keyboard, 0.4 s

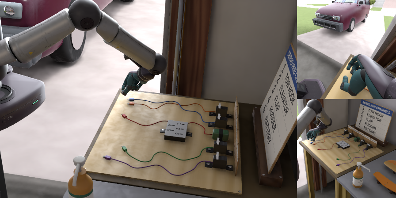R -75 781 1461, -54 84 -8, -5 7 100, 11, tips 18 29 106, 18 65 108, 6 43 74, -10 40 66, -21 39 60. Camera 833, 2 48 88, 100 -4 0

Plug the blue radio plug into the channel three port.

> f13 w3 i1 q1 x1
